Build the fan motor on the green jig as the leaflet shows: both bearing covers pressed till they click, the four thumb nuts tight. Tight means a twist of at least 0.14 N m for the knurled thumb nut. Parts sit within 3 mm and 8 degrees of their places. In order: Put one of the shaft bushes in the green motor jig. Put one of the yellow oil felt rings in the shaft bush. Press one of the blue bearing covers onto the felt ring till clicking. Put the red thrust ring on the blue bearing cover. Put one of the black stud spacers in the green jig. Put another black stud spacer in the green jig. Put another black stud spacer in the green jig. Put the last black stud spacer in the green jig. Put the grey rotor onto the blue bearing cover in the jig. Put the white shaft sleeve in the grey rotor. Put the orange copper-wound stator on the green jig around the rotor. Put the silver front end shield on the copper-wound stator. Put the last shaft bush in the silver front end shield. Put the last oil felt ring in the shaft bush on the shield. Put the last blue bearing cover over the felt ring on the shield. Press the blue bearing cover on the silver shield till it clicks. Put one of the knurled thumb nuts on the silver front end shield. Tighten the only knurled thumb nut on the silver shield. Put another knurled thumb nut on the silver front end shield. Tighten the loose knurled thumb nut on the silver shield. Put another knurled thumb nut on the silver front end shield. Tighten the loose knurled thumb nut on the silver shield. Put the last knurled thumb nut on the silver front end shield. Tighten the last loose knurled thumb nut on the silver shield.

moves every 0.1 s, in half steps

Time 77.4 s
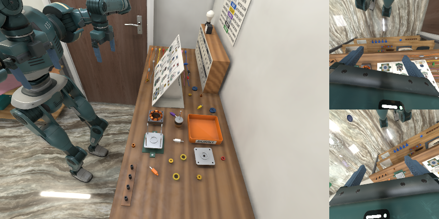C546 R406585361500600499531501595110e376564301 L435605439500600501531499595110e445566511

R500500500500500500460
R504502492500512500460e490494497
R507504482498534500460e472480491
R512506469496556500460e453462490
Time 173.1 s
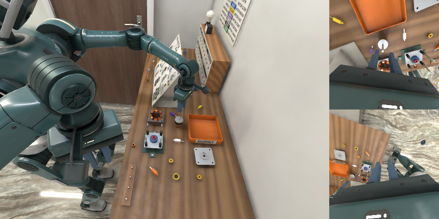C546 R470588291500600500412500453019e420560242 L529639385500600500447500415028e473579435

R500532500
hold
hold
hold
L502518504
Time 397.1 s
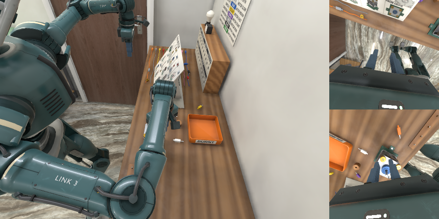C546 R505631344500600500424500435026e490591273 L464604443500600500507500400035e399565476

R489414440e493438444 L527588557500476500500
R486424425e482436427 L529590559500476500500
R484430417e474442421 L529590559500476498500
R484432415e466442422 L529590559500474498500
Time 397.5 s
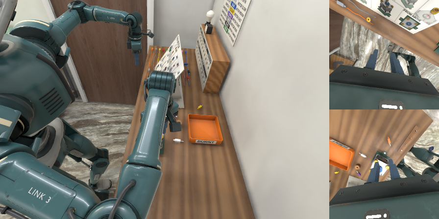C546 R502614328501600500424501435026e487578258 L470624455500600499525500403035e398569477

R484434415e460448426 L527590561500474498500
R486432415e456458432 L529588561502476500500
R484432415e450462432 L529590559502476500500
R484432415e447462437 L531590558500476498500
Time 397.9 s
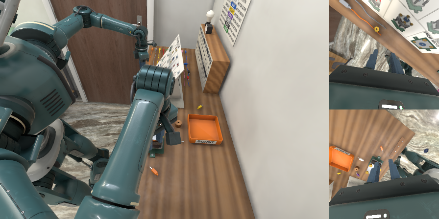C546 R499600310500600500424501435026e478568243 L475643468499600500542500409035e402574477

R484434415e443464441 L529588559500474498500
R486438419e447474451 L529586557500476498500
R488460431 L524572547502480498500
R491486444 L518552533502486498500
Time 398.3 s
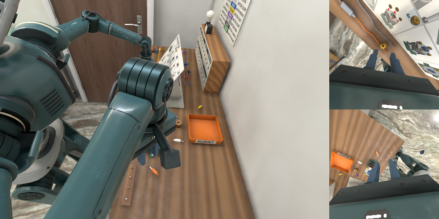C546 R496589294500600500424500435026e467563232 L480660479500600500556500417035e409579475

R492516462 L511526517500492500500
R495532478
R499526490 L502500500
R500510498
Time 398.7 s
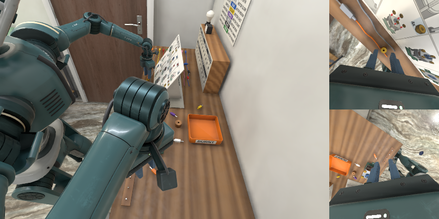C546 R495594289500600500425500434026e462566228 L481662480499600500558500418035e411580475

hold
hold
L500518500
L498536500
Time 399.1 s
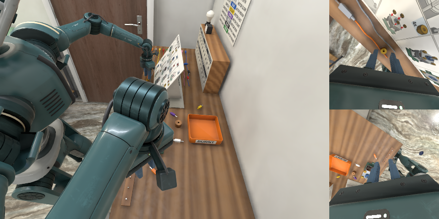C546 R495594289500600500424500435026e462566228 L481664480500600500558500418035e412581474

L498542500
L498536500
L498520500
L500506500
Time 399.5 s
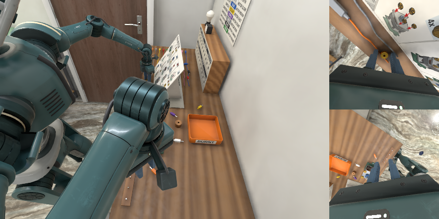C546 R495594289500600500424500435026e462566228 L481670480500600500558500418035e413584474

hold
L500500500500500500475
hold
hold
hold
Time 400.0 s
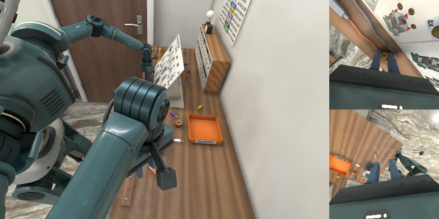C546 R495594289500600500424500435026e462566228 L481670480500600500558500418019e413584474

hold
hold
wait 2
L500478494
L501458482
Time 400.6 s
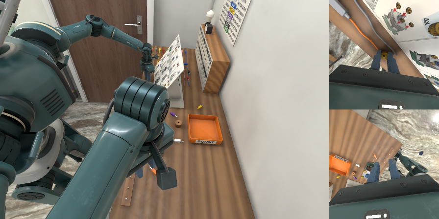C546 R495594290500600500424500435026e462566228 L481669480499600500558500418018e413583474

L504456460500496498500
L505466436500492500500e498478502
L508472413500490500500
L509472399500490502500
